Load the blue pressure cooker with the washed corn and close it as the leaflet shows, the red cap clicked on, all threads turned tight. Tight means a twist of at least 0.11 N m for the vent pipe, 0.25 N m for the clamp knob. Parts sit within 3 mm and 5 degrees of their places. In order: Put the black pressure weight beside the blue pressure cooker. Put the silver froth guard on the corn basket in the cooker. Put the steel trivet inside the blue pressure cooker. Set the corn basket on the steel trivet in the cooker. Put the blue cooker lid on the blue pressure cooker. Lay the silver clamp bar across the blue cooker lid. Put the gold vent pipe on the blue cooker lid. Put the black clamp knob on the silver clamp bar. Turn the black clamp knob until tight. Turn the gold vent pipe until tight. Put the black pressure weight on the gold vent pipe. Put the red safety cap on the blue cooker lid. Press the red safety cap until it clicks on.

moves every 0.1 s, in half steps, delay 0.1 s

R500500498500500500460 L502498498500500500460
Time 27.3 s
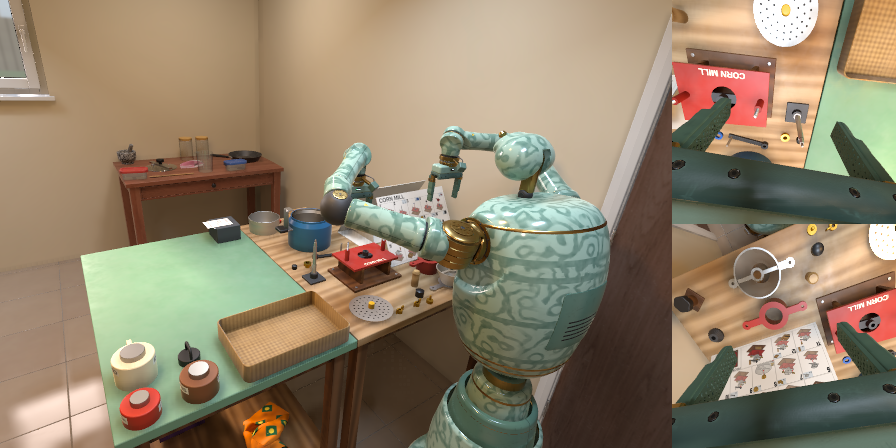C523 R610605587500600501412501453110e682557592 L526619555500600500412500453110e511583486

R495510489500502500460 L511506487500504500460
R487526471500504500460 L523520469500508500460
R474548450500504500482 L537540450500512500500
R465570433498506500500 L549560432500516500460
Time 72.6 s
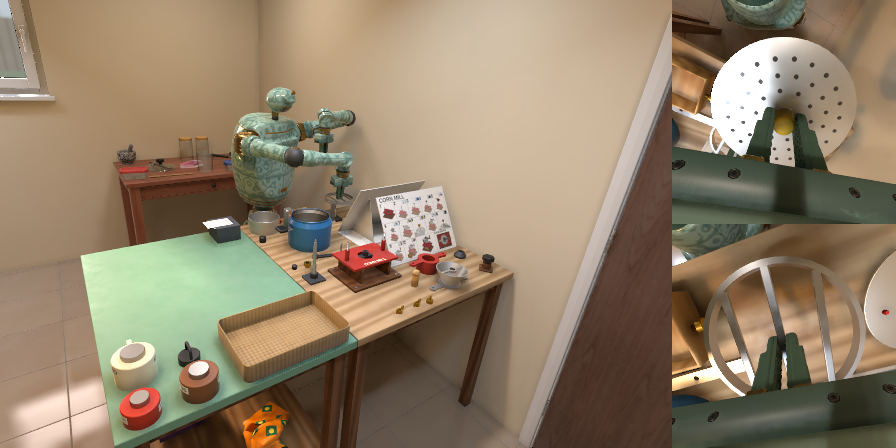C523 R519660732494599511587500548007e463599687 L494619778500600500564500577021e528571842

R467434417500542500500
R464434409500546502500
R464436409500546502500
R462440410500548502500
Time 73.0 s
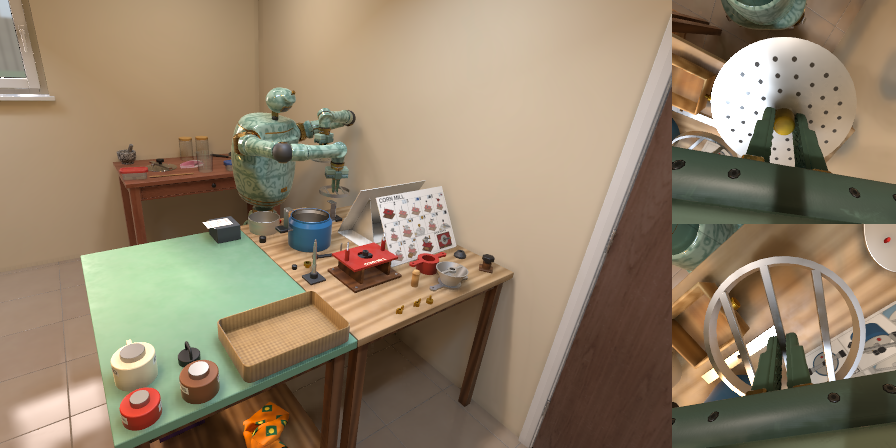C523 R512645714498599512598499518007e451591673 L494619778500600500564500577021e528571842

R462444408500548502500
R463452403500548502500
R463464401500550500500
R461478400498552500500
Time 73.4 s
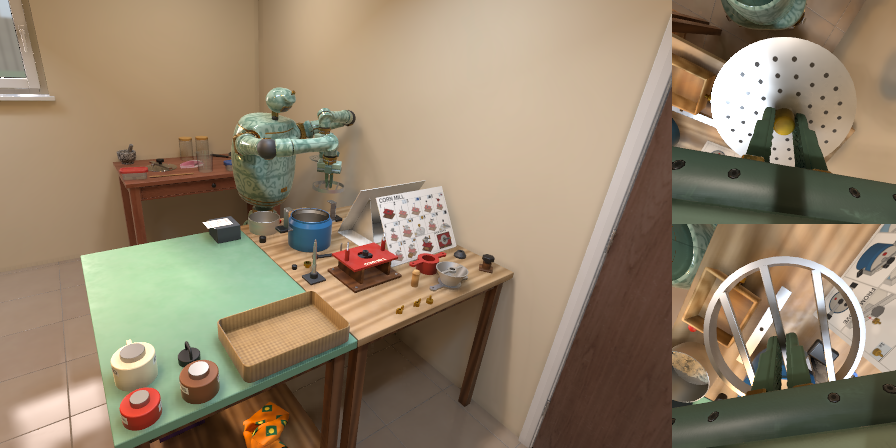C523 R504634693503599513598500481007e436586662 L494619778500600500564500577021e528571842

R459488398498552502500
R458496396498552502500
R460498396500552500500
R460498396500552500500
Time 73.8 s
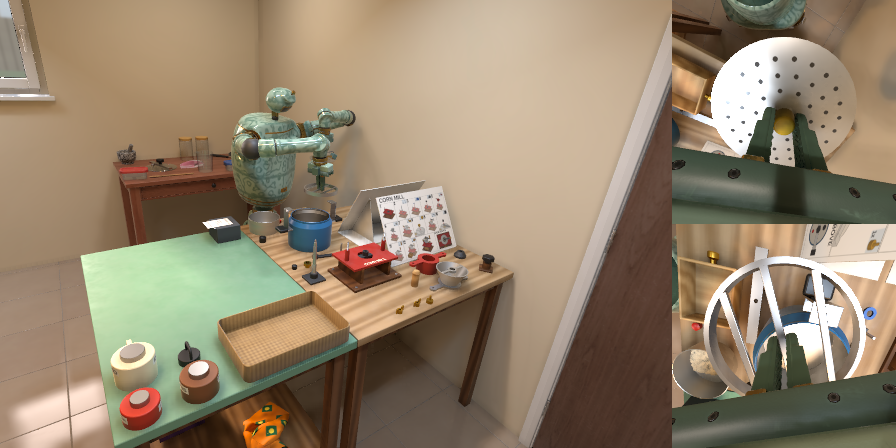C523 R495632670507599510583500444007e421585655 L494619778500600500564500577021e528571842

R461500400498550500500
R470512425498538500500
R481524454498524500500
R492518479
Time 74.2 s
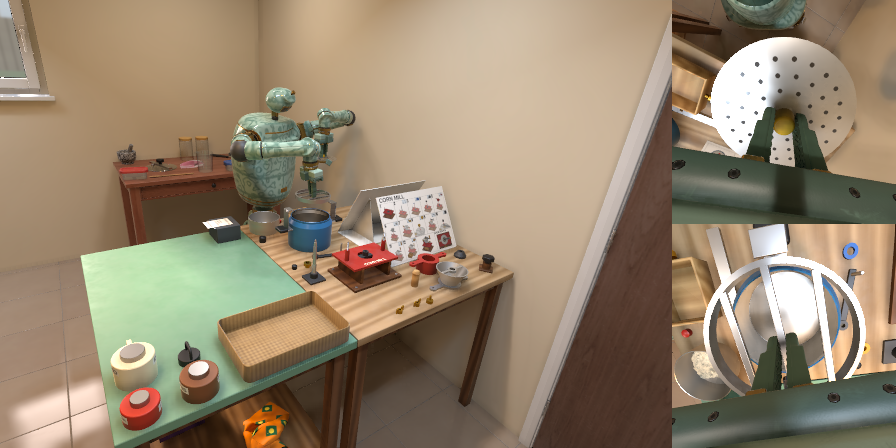C523 R487634651510599508561500420007e410587652 L493619778500600500564500577021e528571842

hold
R500498502500500500500
hold
R498500502
R499504506
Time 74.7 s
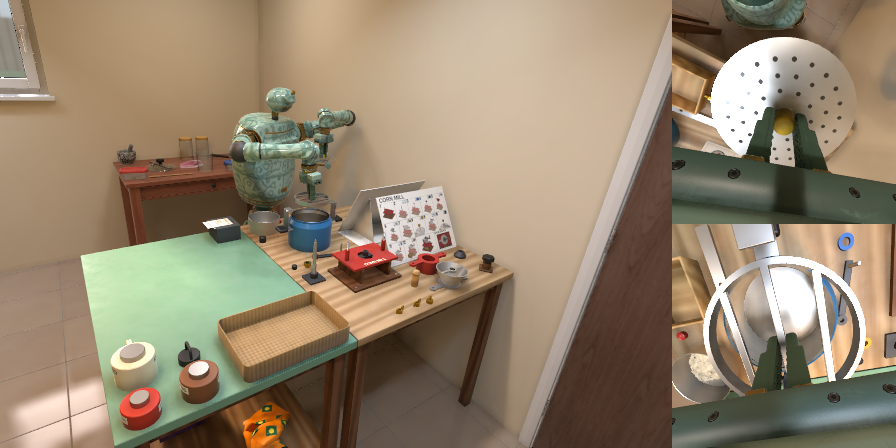C523 R487636650510599507558500419007e409589652 L494619778500600500564500577021e528571842

R497512510500502500500
R495530513
R495550511500502500500
R497564506
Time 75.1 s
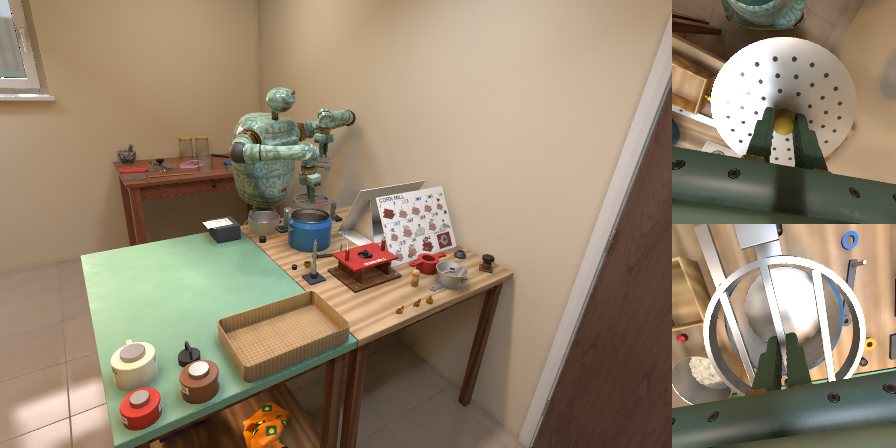C523 R487640651510599507558500418007e408590651 L494619778500600500564500577021e528571842

R498572502
R498576502
R500576502
R500576500
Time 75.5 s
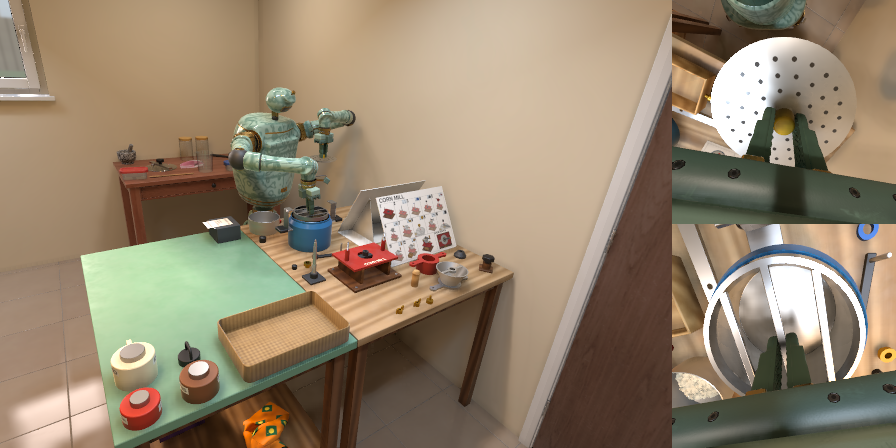C523 R486653652510599507557500418007e408597651 L494619778500600500564500577021e528571842

R498576500
R498574500
R498572502
R498566500
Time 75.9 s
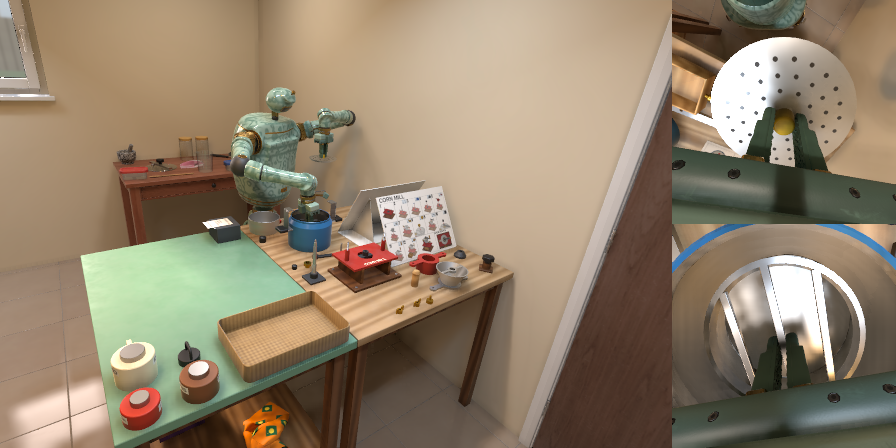C523 R486673652510599507557500418007e410605652 L494619778500600500564500577021e528571842

R498556500
R500540500
R500526500
R498514500
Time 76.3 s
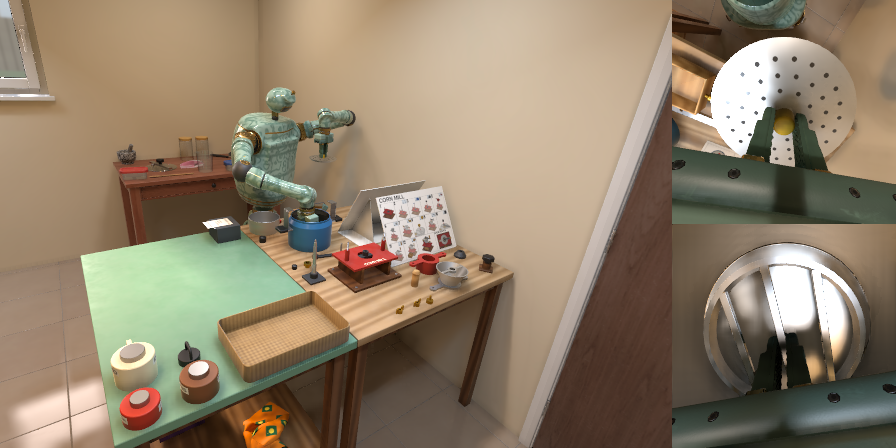C523 R486686652510599507557500418007e411610653 L494619778500600500564500577021e528571842

R498508502
hold
hold
R500500500
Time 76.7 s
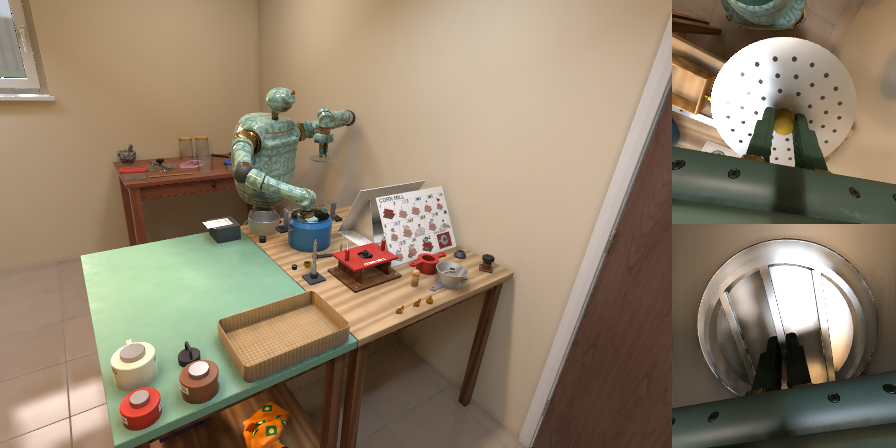C523 R486688652510599507557500418007e411612653 L494619778500600500564500577021e528571842

hold
R498500500500502500500
R498498500
R498498498500502500500
R500500498500502500500
R500502500
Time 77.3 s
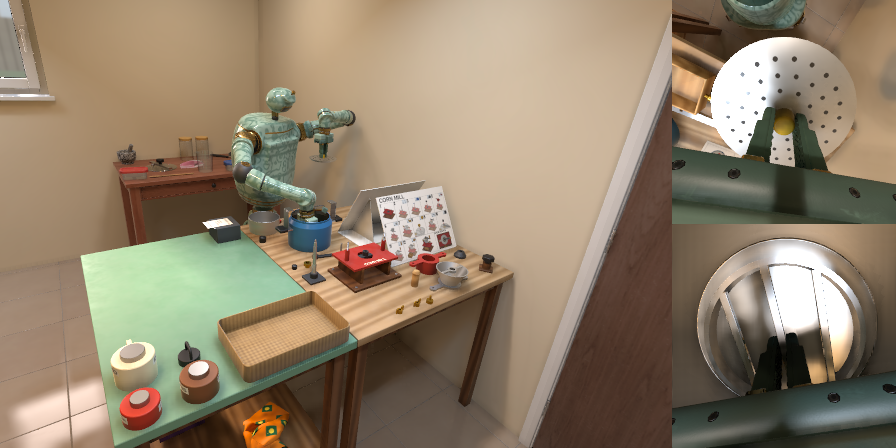C523 R486688652510599507557500418007e411612653 L494619778500600500564500577021e528571842

hold
hold
R498502500500500500518
hold
hold
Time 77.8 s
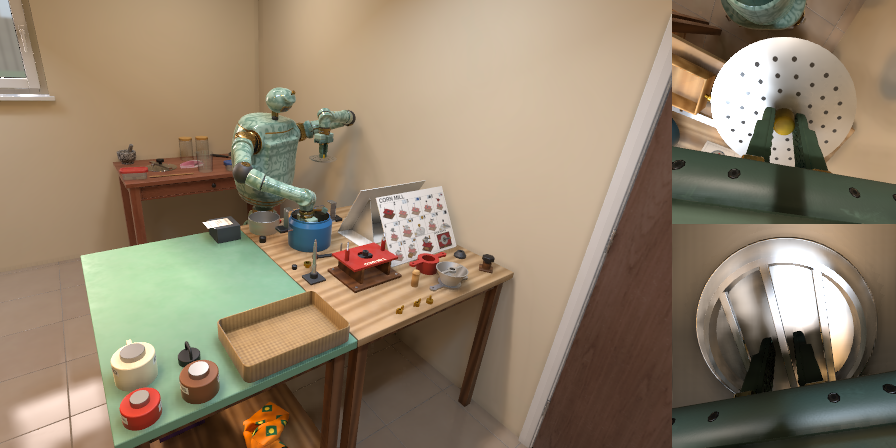C523 R486689652510599507556500417025e411612653 L494619778500600500564500577021e528571842

hold
R500492502
R500480502
R500458500
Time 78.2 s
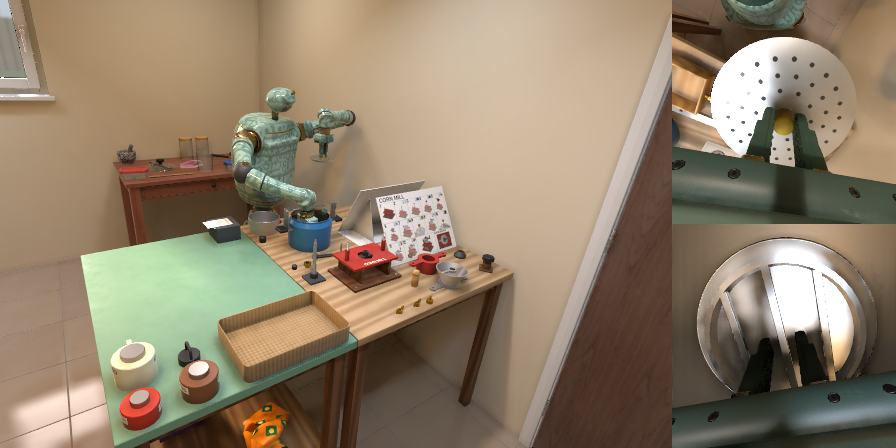C523 R486688652510599507556500417025e411612653 L494619778500600500564500577021e528571842

R498434500
R498412500
R500400500
R500396500
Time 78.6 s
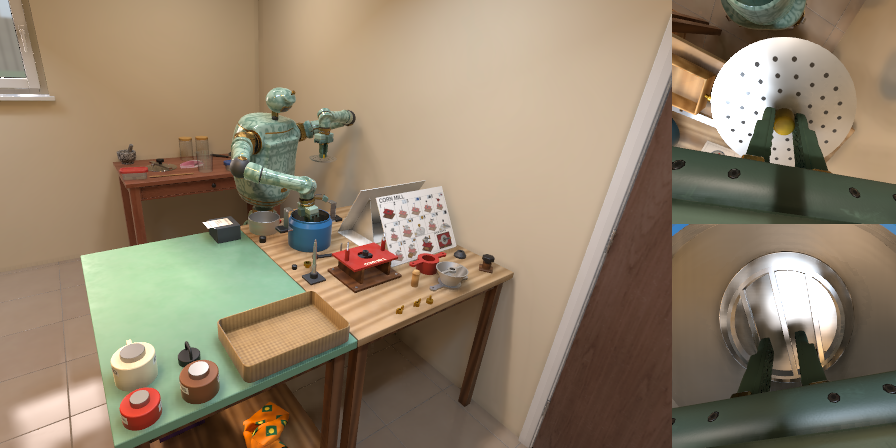C523 R486672652510599506556500417025e409606652 L494619778500600500564500577021e528571842

R500396502
R500396500
R500398500
R500414500
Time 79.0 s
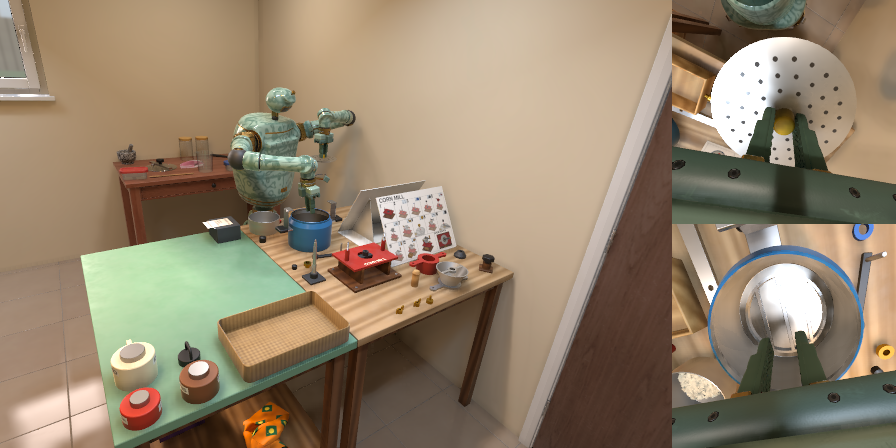C523 R486649652511599507556500417025e408596651 L494619778500600500564500577021e528571842

R500440502
R500466500
R500486500
hold
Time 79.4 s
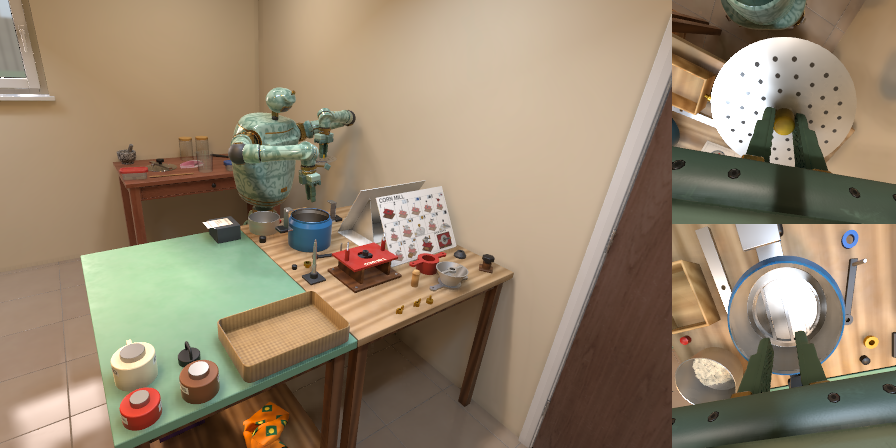C523 R486637652510599507556500417025e408590651 L494619778500600500564500577021e528571842

hold
R469486509498500502503
R436476521496500504500
R412480526496500504500
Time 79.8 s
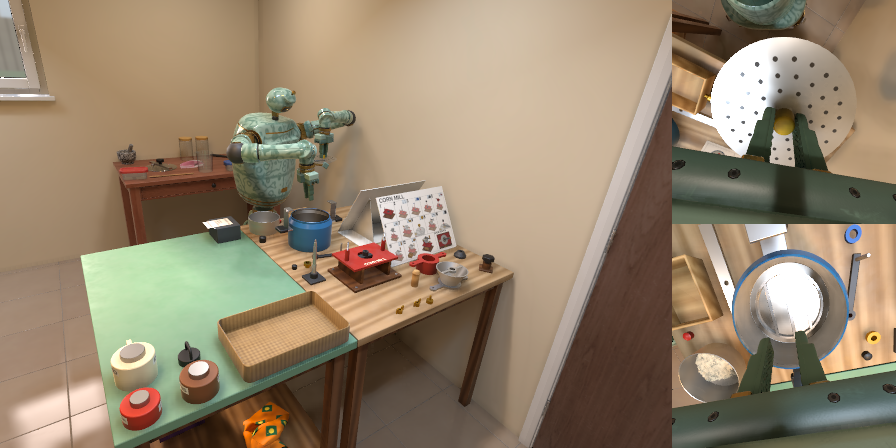C523 R482636653509599506556500417028e406590651 L494619778500600500564500577021e528571842

R400496527497502506500
R400516527497502506500
R406530526497502506500
R410548524497502506500
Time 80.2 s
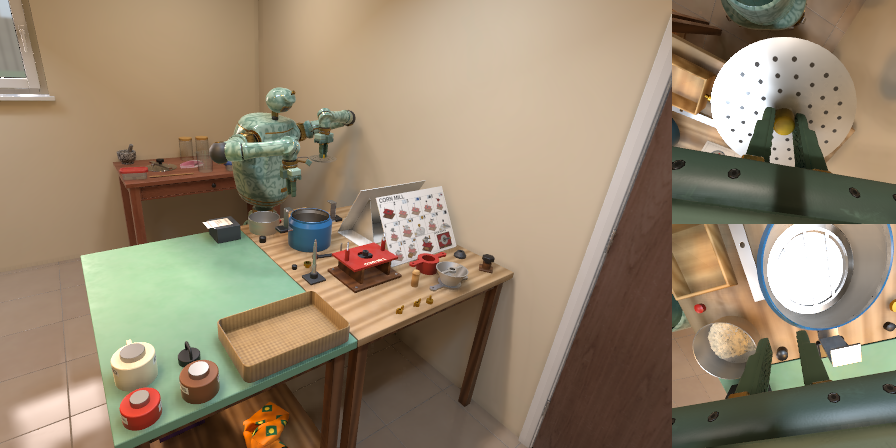C523 R461636659506600503555499416028e389591651 L494619778500600500564500577021e528571842

R414562523499502508500
R420568523499502506500
R430570520498502504500
R449572516498502504500
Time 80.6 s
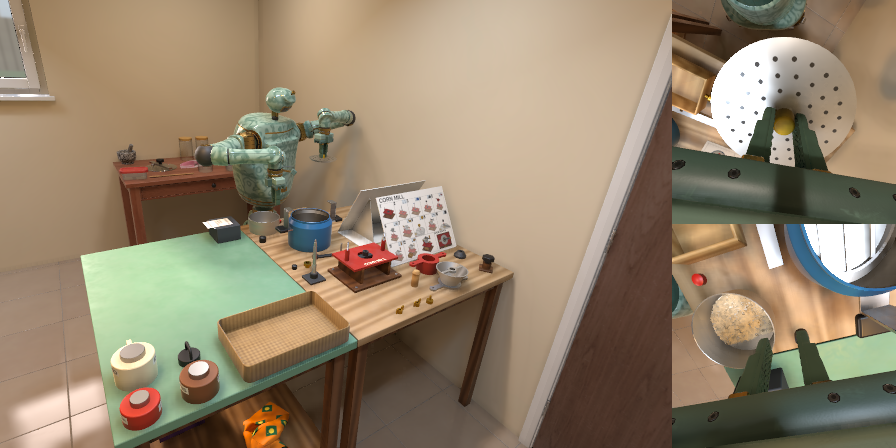C523 R444650664502600500554499416028e372595654 L494619778500600500564500577021e528571842

R471568509
R486552504
R496532502
R498514500
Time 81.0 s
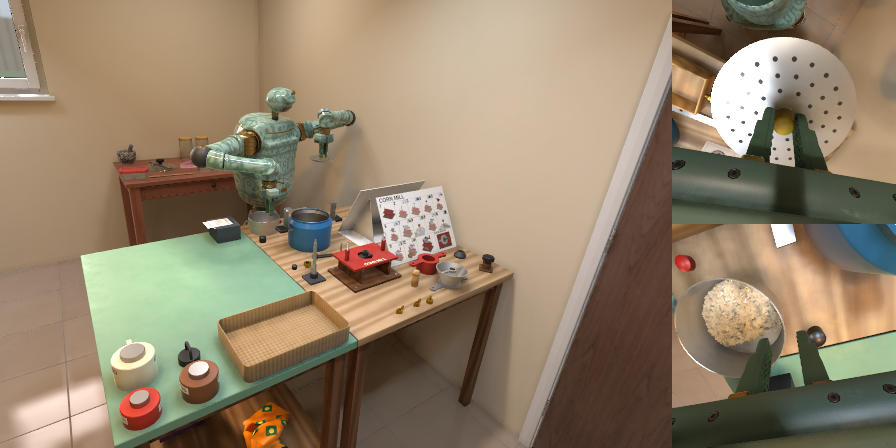C523 R438663666500600500553500415028e366598656 L494619778500600500564500577021e528571842

R500504500
hold
hold
R500516502
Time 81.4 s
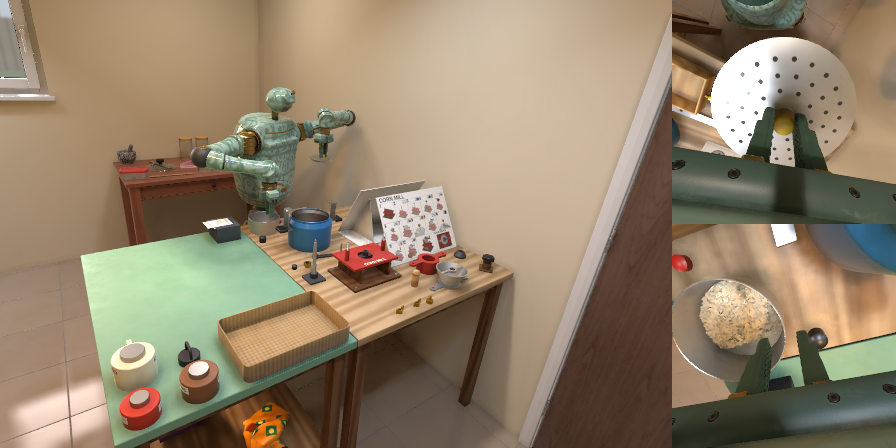C523 R438665666500600500553500415028e367598656 L494619778500600500564500577021e528571842

R500536504
R500542502
R500538502
R498538502
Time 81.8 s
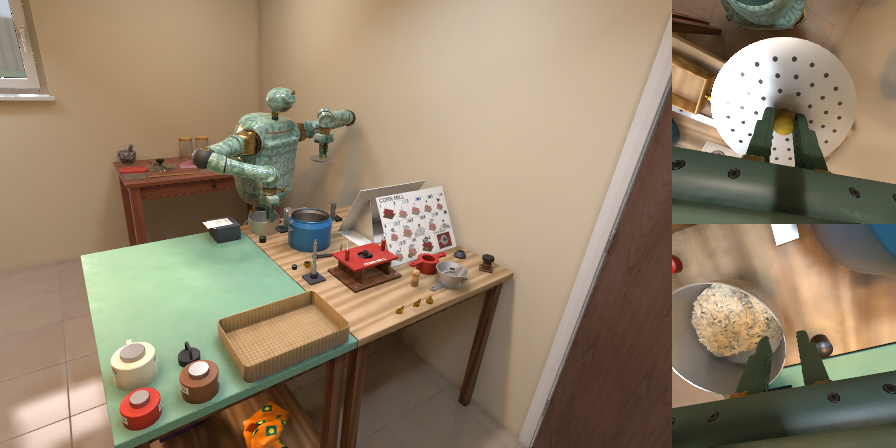C523 R438673666500600500553500415028e368599655 L494619778500600500564500577021e528571842

R498536500
R500524500
R500514502
R500506500
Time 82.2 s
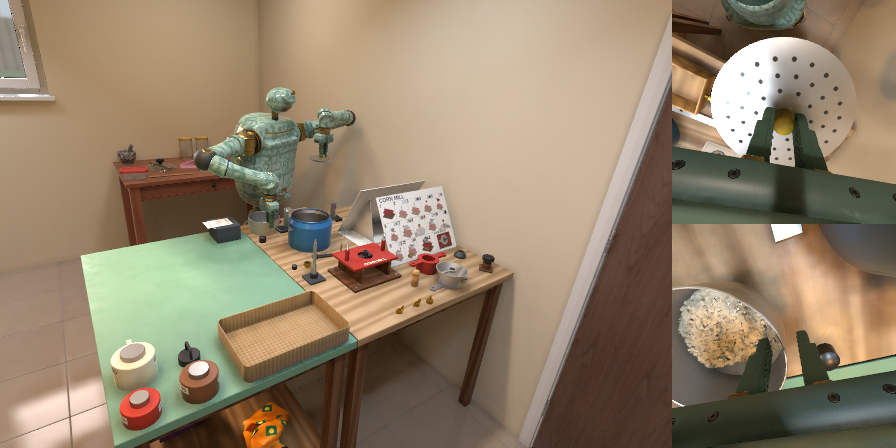C523 R438679666500600500553500415028e370600655 L494619778500600500564500577021e528571842

hold
hold
R498500500500500500472
hold
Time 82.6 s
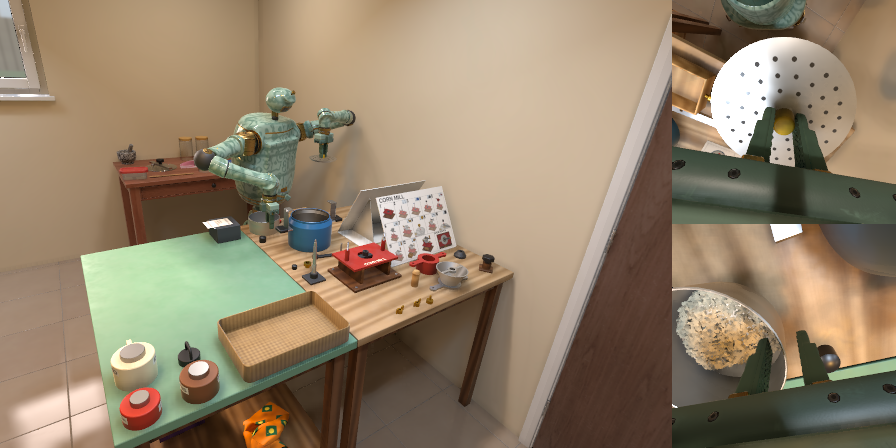C523 R438680666500600500553500415028e371600655 L494619778500600500564500577021e528571842

hold
R500500500
hold
hold
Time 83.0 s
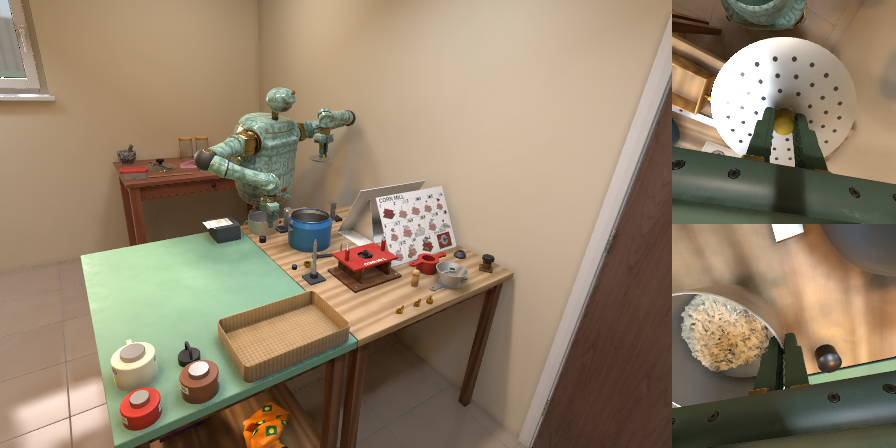C523 R438680666499600501553501415004e371600655 L494619778500600500564500577021e528571842

R500482500
R500460498
R498432500
R500412502
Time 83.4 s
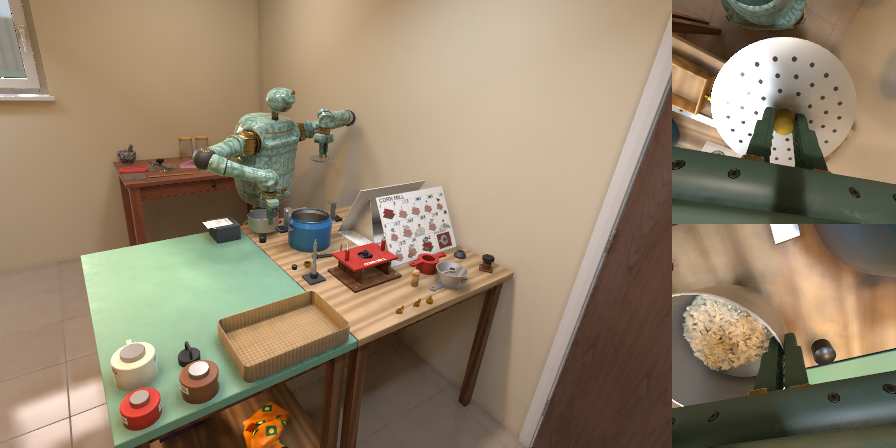C523 R438674666500600500553500415004e369599655 L494619778500600500564500577021e528571842

R500404500
R500404500
R502400500
R502400502
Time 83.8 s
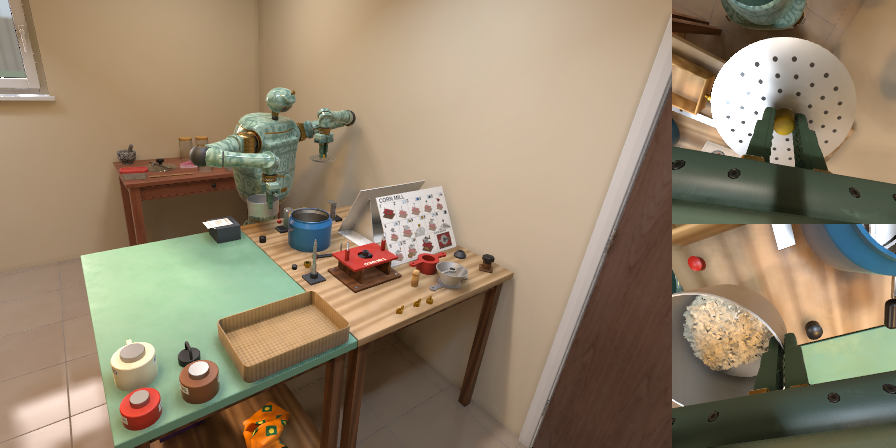C523 R438656666500600500553500415004e366597656 L494619778500600500564500577021e528571842

R506402499498502500500
R513404495498506500500
R527410487500512500500e543476485 Le498500500
R542420479500518500500e555470484
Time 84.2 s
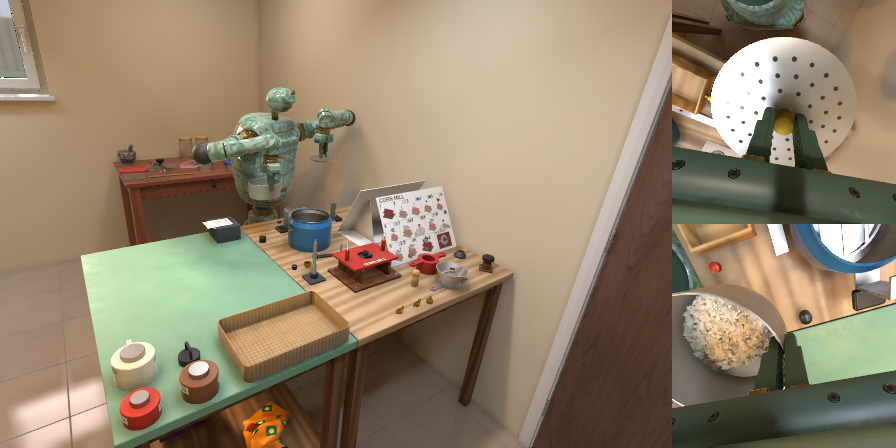C523 R440632665500600500551500414004e369594655 L493619778500600500564500577021e528571842

R557428472500524500500e567466485 Le498498500
R567436465500528500500
R574444460500532500500
R576452459498534500500
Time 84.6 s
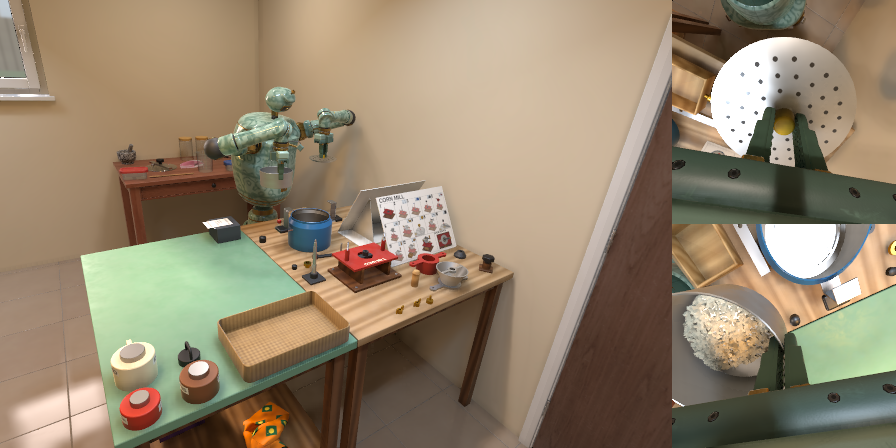C523 R451618659500600500536501407004e383587652 L493619778500600500564500577021e528571842

R578466457498534500500
R582480455498536498500
R584498455500538498500
R584512455500538500500
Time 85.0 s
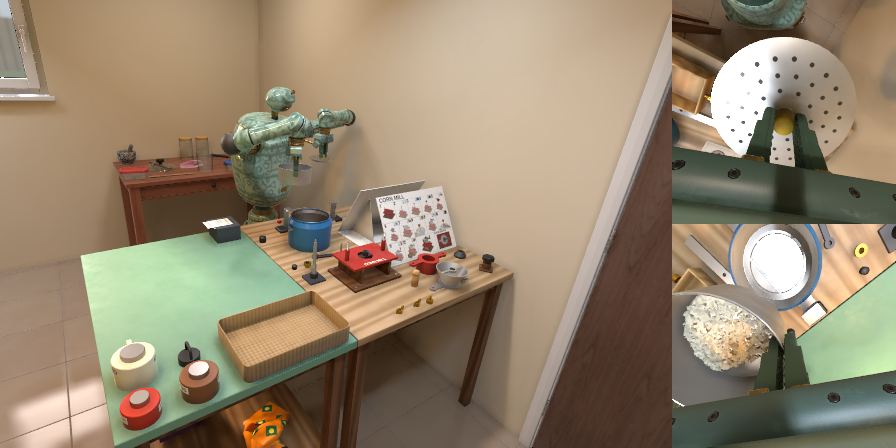C523 R471610648500600500505500400004e401581652 L494619778500600500564500577021e528571842

R578524457498534500500
R565536465498528498500
R542550477500518498500
R521562488500508498500
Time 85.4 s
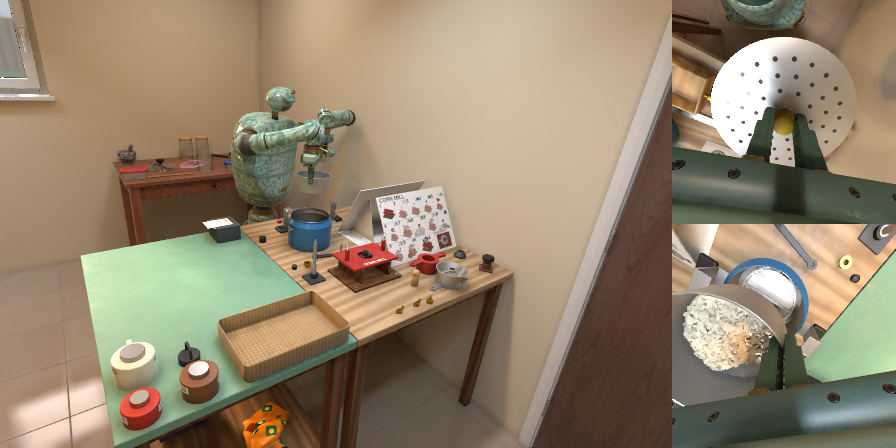C523 R487616640500600500481500402004e417582655 L494619778500600500564500577021e528571842

R508556495500504500500
R500538500
R498518502
hold
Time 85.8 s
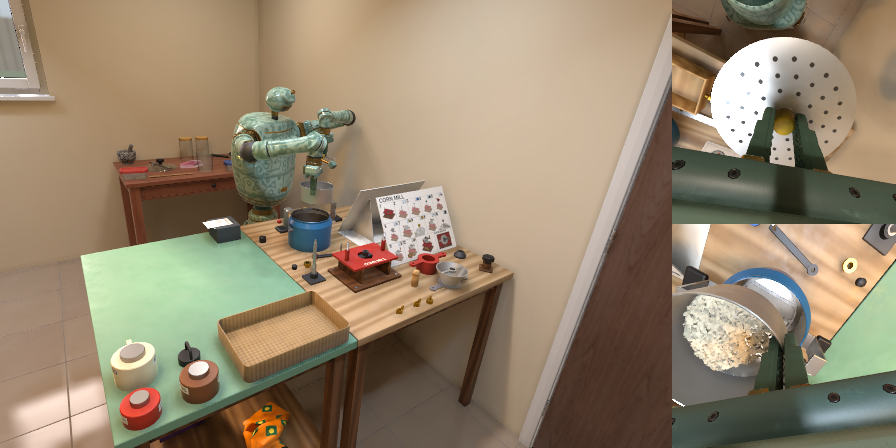C523 R488627639499600500478500402004e419588654 L494619778500600500564500577021e528571842

hold
R498498500
hold
hold
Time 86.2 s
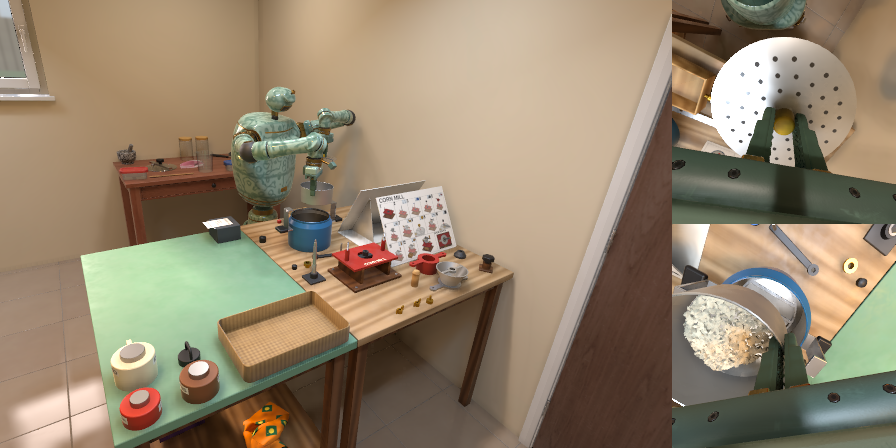C523 R488627639499600500478500402004e419588654 L494619778500600500564500577021e528571842

R490502497
R481508492
R477522488
R477536488
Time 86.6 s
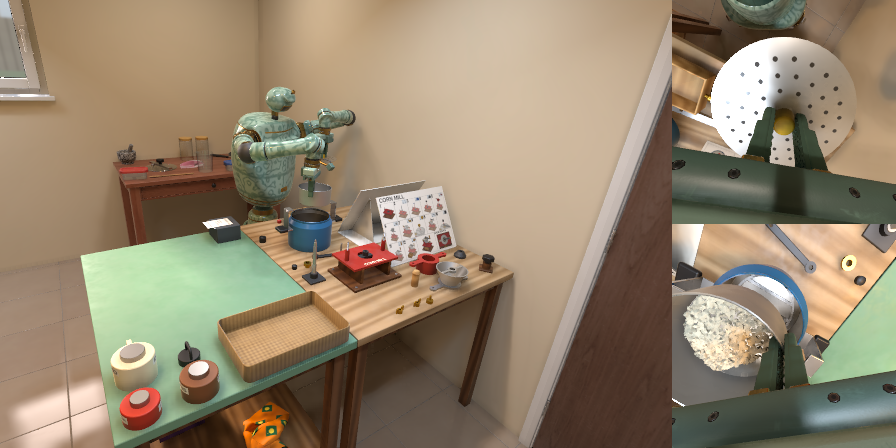C523 R486629637500600500478500402004e417589653 L494619778500600500564500577021e528571842

R485550494
R494558499
R498562502
R500562502
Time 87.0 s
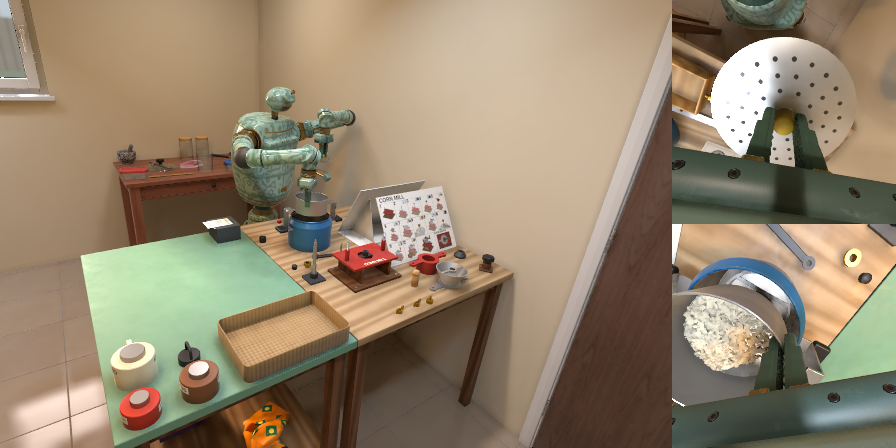C523 R483641636499600500478500402004e413595652 L494619778500600500564500577021e528571842

R498564502
R498564502
R498562500
R498560502
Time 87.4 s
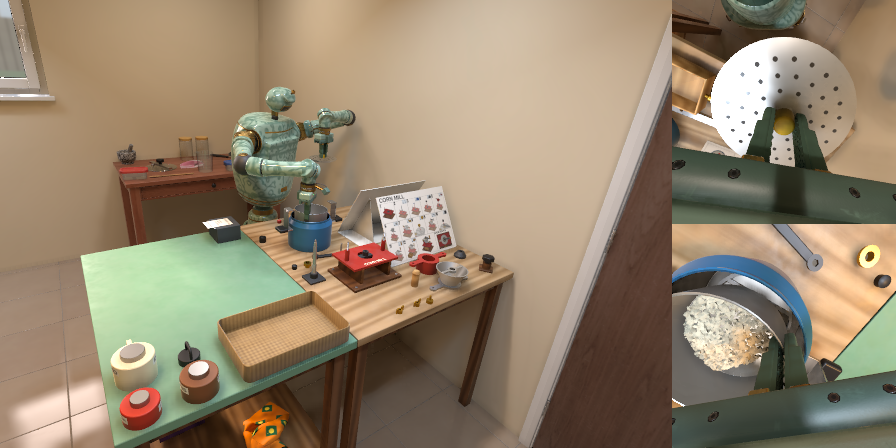C523 R483656636499600500478500402004e413602652 L494619778500600500564500577021e528571842

R500554504
R500548504
R500540504
R498532504
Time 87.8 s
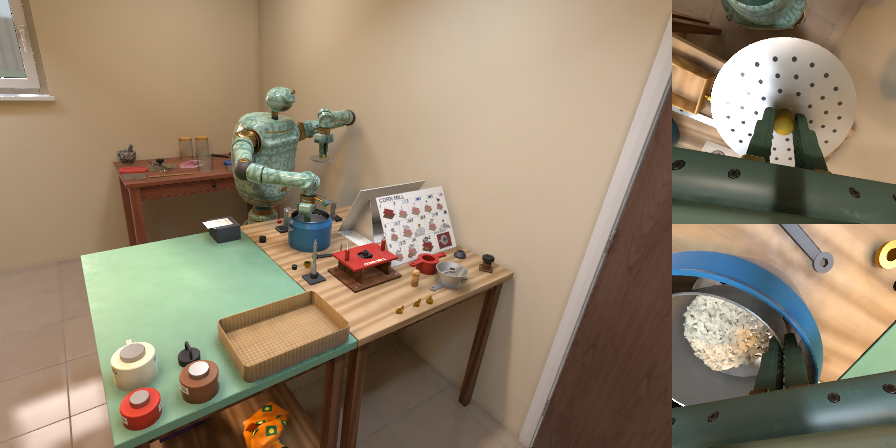C523 R483668636499600500478500402004e413608653 L494619778500600500564500577021e528571842

R498524502
R500518500
R498512500
R498508500
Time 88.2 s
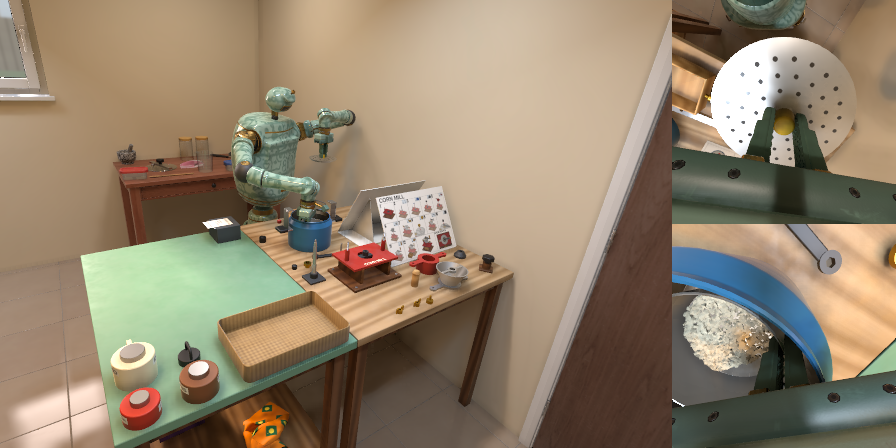C523 R484673637499600500478500402004e413611654 L494619778500600500564500577021e528571842

hold
hold
hold
R498502500496500500510
R498502500496500500507
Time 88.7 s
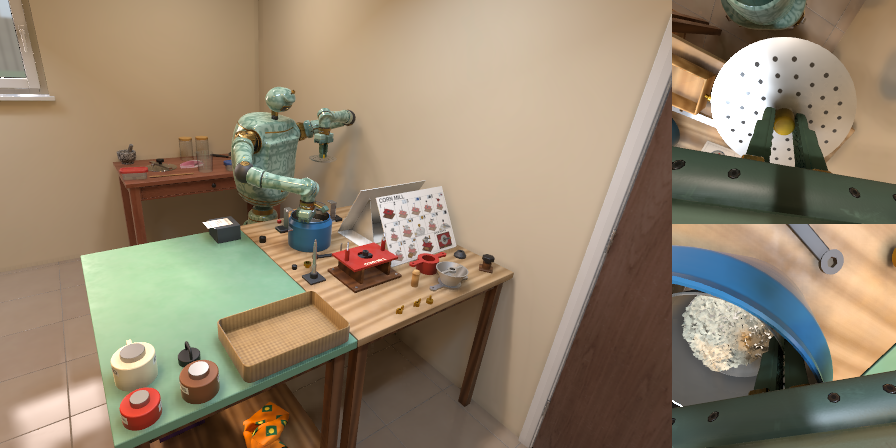C523 R484674637500600502478502402004e413611654 L494619778500600500564500577021e528571842

hold
R500500500
R500498500496500500500
R498496498492500501500
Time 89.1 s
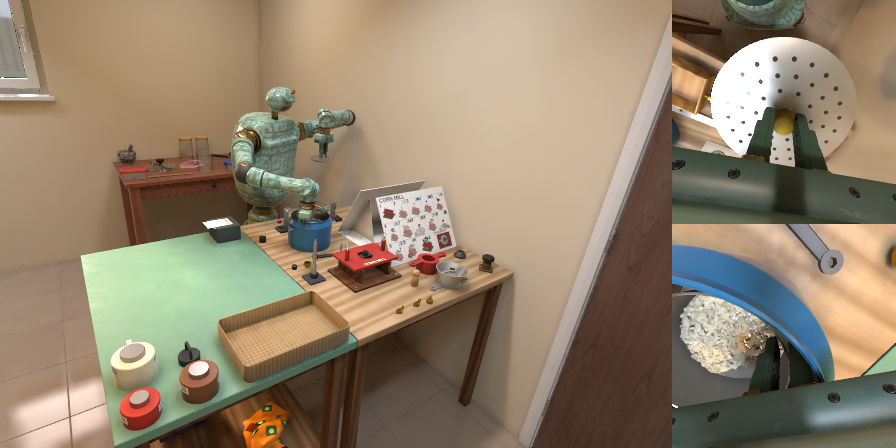C523 R484674637500600500478500402011e413612654 L494619778500600500564500577021e528571842

R495496494486500504500
R495494490480500504500
R495494490478500504500
R493494491478500504500
